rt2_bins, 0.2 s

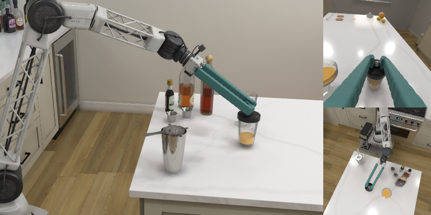R 341 -969 1091, -15 -83 -53, -98 17 0, 22. Camera -1350 -899 1800, 90 16 -40, 18 -98 2

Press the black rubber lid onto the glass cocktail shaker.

0 128 128 126 128 128 128 255
